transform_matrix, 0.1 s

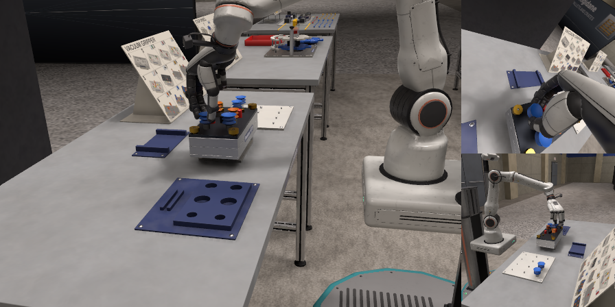R 598 95 129, -1 1 -100, 70 -72 -1, 29, tips 21 40 176, 34 90 178, 9 91 178, -15 61 80, -31 59 72. Base. Camera 251 1203 468, 23 -90 -37, -97 -23 -4
matrix: 0.718 0.696 -0.012 0.598 0.696 -0.718 0.008 0.095 -0.003 -0.014 -1.000 0.129; gripper: 0.029; thumb: 0.021 0.040 0.176; index: 0.034 0.090 0.178; middle: 0.009 0.091 0.178; ring: -0.015 0.061 0.080; little: -0.031 0.059 0.072
base: 0.000 0.000 0.000

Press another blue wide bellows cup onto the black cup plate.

matrix: 0.718 0.696 -0.009 0.599 0.696 -0.718 0.007 0.095 -0.002 -0.011 -1.000 0.132; gripper: 0.015; thumb: 0.022 0.048 0.174; index: 0.034 0.086 0.177; middle: 0.009 0.087 0.176; ring: -0.015 0.061 0.079; little: -0.030 0.059 0.072
